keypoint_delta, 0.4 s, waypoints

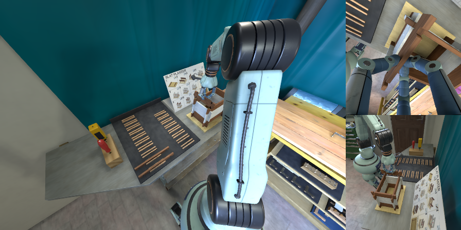R 201 450 572, 1 100 0, 81 -1 59, 2, tips 0 -14 145, 5 4 144, -5 4 143. Base. Head -36 47. Camera 691, 0 73 68, 100 0 0

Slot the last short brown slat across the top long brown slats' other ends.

R501504499477500486519500518t500526483i471482473m529482473 B500500500 E502501
